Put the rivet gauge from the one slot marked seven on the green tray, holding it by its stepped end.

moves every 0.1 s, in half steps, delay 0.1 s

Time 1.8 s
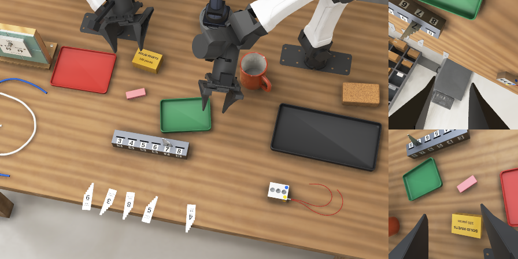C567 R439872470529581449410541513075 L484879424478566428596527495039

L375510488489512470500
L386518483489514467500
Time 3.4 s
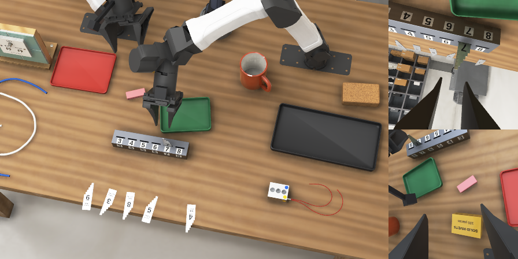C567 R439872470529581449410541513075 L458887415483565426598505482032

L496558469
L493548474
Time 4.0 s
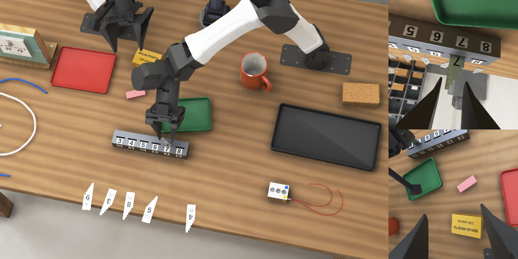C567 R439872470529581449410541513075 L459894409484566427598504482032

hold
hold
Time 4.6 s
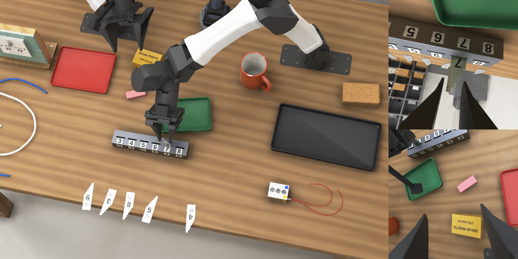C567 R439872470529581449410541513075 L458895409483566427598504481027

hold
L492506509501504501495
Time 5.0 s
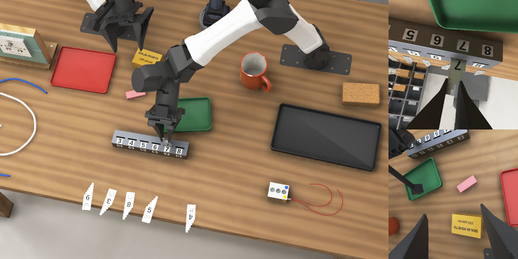C567 R439872470529581449410541513075 L458895410483566427598504480017

hold
L491502508
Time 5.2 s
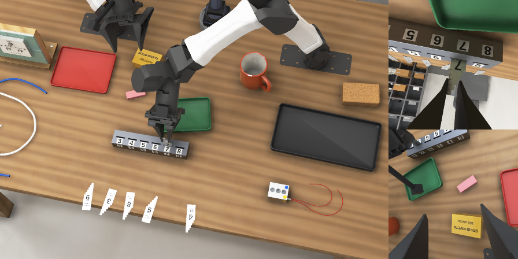C567 R439872470529581449410541513075 L458895410482566427598504480015

L490474506500504503500
L490444506498504507495
L490422506
L490404506
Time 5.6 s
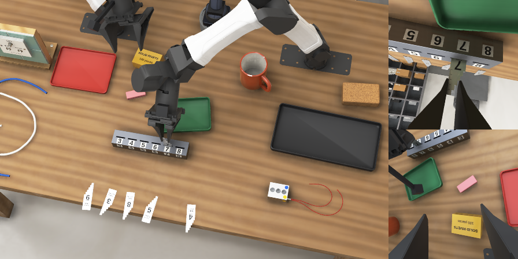C567 R439872470529581449410541513075 L458895410483566427598504480015

L494392502502500514500
L500392500506496524500
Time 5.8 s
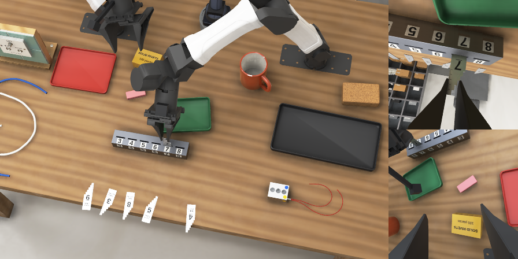C567 R439872470529581449410541513075 L457891410483566427598504480015

L504414502515494535500
L505440506524492545500
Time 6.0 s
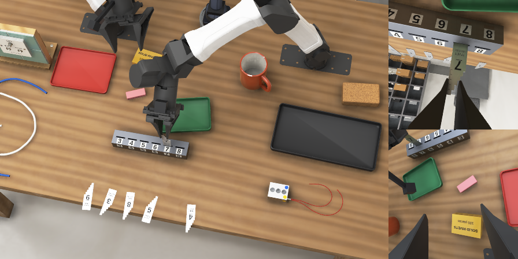C567 R439872470529581449410541513075 L457887409482566427598505480015

L511464509533492549500
L515484516538492549500
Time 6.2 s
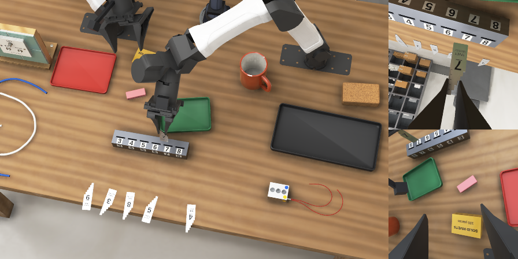C567 R439872470529581449410541513075 L457881409476567430597516482015

L508494525543492548500
L498490531545492551500
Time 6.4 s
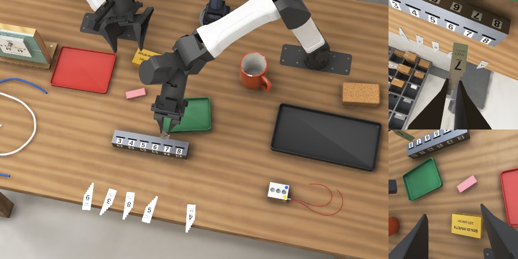C567 R439872470529581449410541513075 L460881409473571435596525487015

L492482534546492552500
L495478534548490551500
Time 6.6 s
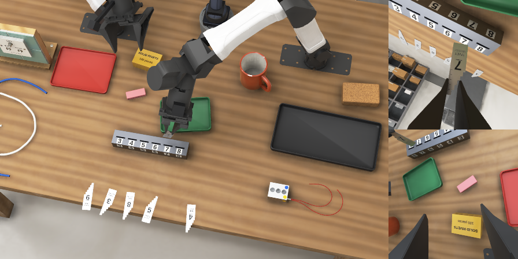C567 R439872470529581449410541513075 L461883410470574440595531490015

L502480538550488547500
L509486543553486541500
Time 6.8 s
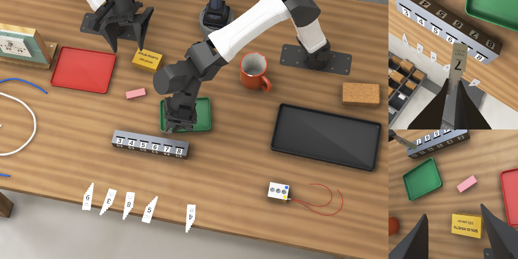C567 R439872470529581449410541513075 L462883412464577447591540496015

L513494548556484536500
L517500552558482532500
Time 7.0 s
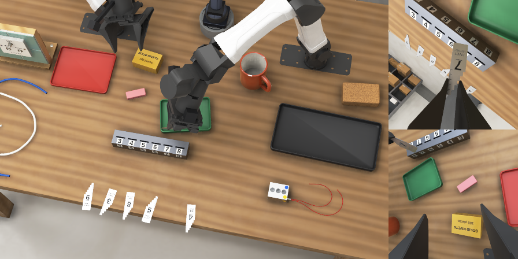C567 R439872470529581449410541513075 L463883414459580456587549506015

L519504555559480528500
L522506555559478525500
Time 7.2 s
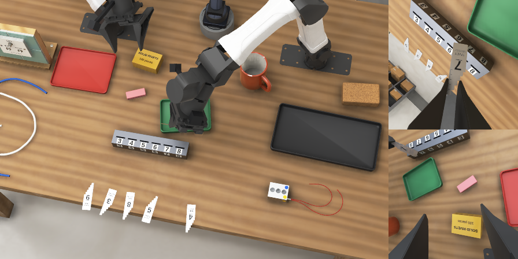C567 R439872470529581449410541513075 L464884417455582464584553515015

L525508555561476521500
L527510554563476519500
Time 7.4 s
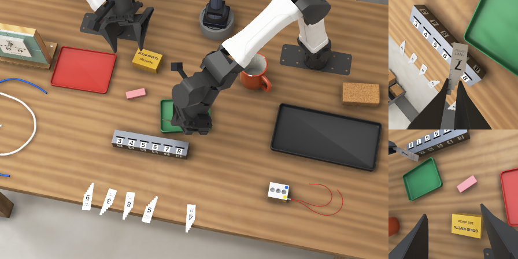C567 R439872470529581449410541513075 L465885419453583470581554523015

L528516553563474516500
L528524553564472512500
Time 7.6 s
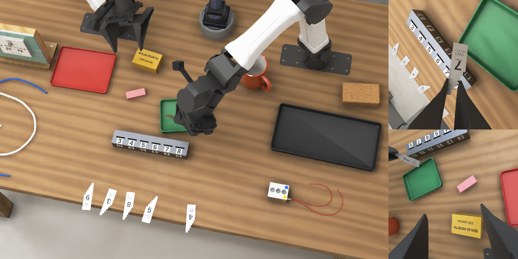C567 R439872470529581449410541513075 L467887421452585478578553534015

L528536553565472507500
L524544551565472501500
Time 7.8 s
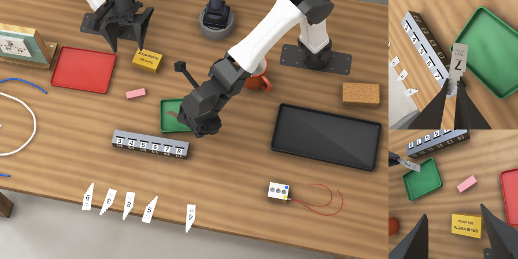C567 R439872470529581449410541513075 L469890425451586489574548547015

L521544548565472498500
L519546545565470495500
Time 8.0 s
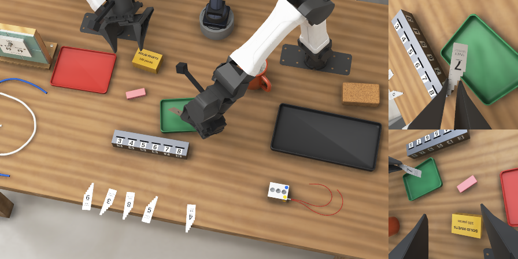C567 R439872470529581449410541513075 L471892427451587496571542557015

L520554541567470491500
L520554538567470488500
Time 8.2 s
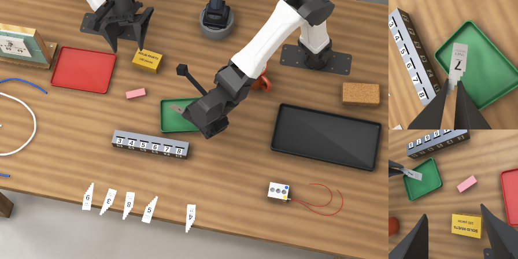C567 R439872470529581449410541513075 L472894429451587504567535565015

L513542523562470488500
L502528511553472490500
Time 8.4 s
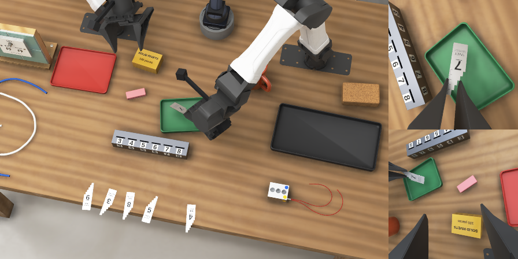C567 R439872470529581449410541513075 L473897431452587510565527571015

L498518507544476493500
L493510504536482495500
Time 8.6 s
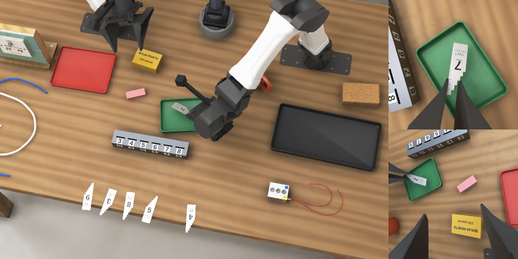C567 R439872470529581449410541513075 L474901432455587519560514579015

L490500498524486497500
hold
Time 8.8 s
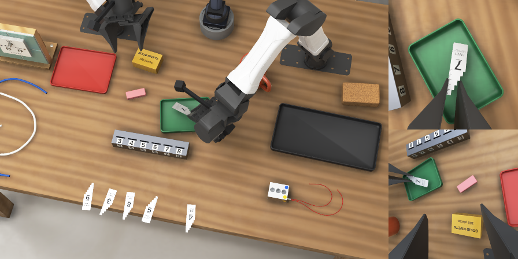C567 R439872470529581449410541513075 L474902432455586523557508582015

L493496498513494499500
hold
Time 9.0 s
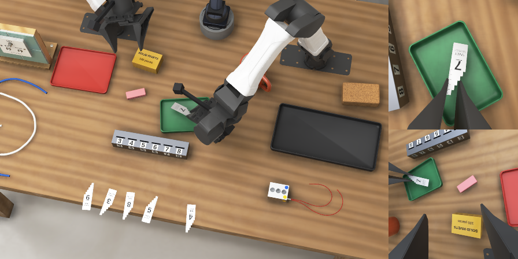C567 R439872470529581449410541513075 L473902432455586524556506583015

hold
L500500497507490502500
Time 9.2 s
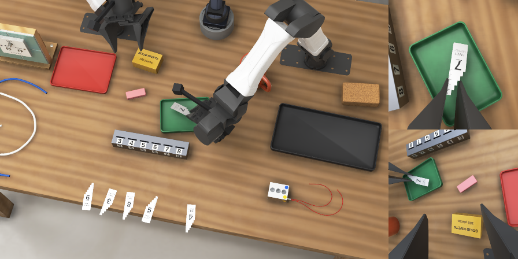C567 R439872470529581449410541513075 L473902432455586525556505583015

L504502496505482503500
L506508498507478505500
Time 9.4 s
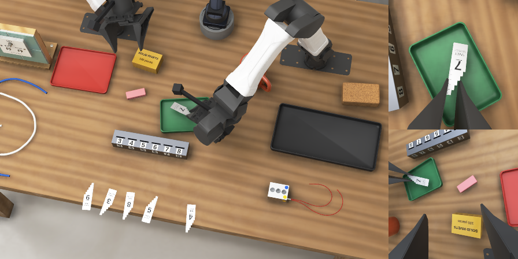C567 R439872470529581449410541513075 L473901432455586525555504583015

L506514500508476503500
L501514499507478505500
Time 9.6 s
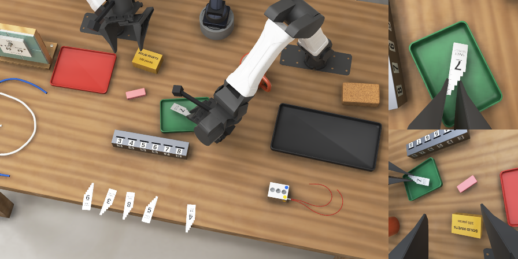C567 R439872470529581449410541513075 L474903432455586525552503585015

L495508494505482506500
L491506492502488506500
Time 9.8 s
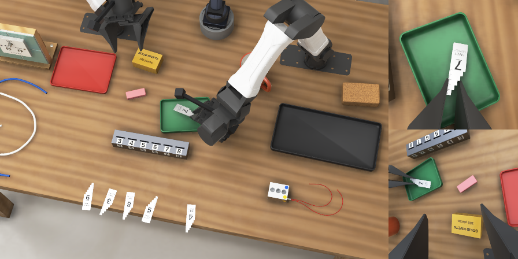C567 R439872470529581449410541513075 L475906434456586526549498587015

L493508493
L493506493500494503500
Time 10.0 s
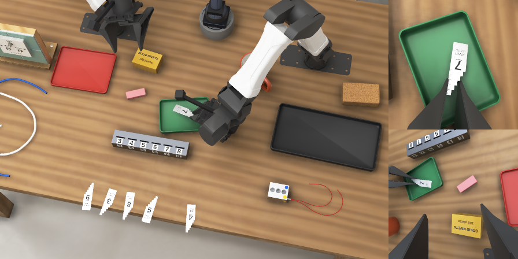C567 R439872470529581449410541513075 L475907434455585526546498589015

hold
L499506496501496501500
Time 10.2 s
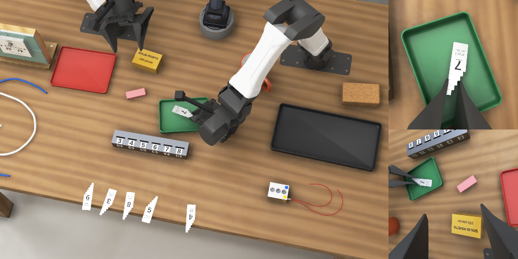C567 R439872470529581449410541513075 L474907433454585525545498589015

hold
L501506499501496501510
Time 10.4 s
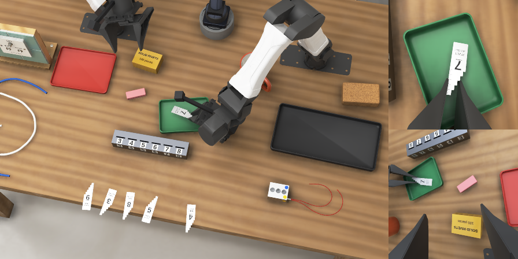C567 R439872470529581449410541513075 L474907433453585525545499589015

hold
hold
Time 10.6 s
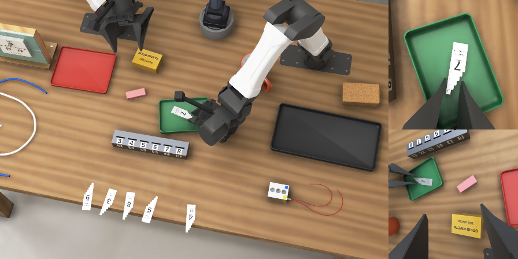C567 R439872470529581449410541513075 L474907433453585524545499590025

L501504501503498500500
L501498499501498501497
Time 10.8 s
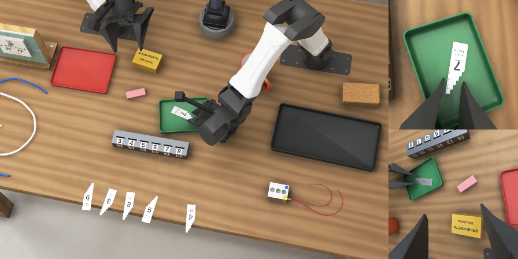C567 R439872470529581449410541513075 L474907433453585524544499590025

L500466494498500504500
L501428492497500508521
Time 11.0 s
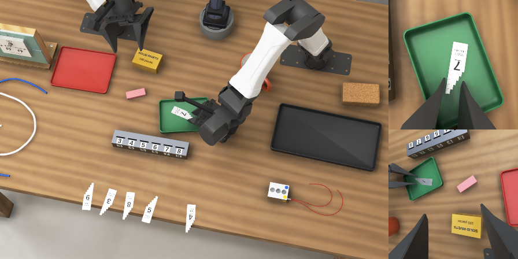C567 R439872470529581449410541513075 L474907433453585524544499590022

L508392488499502514500
L512362484503502524540
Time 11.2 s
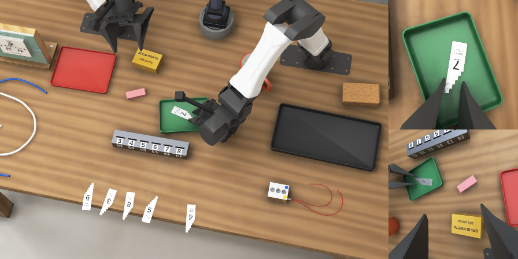C567 R439872470529581449410541513075 L475905433454585525544498590044

L521352479505502533527
L532370485509504535512
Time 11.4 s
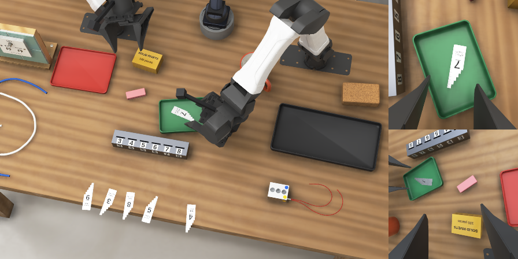C567 R439872470529581449410541513075 L475895430448582523544502590071

L540400494514506528500
L540426502513506521500
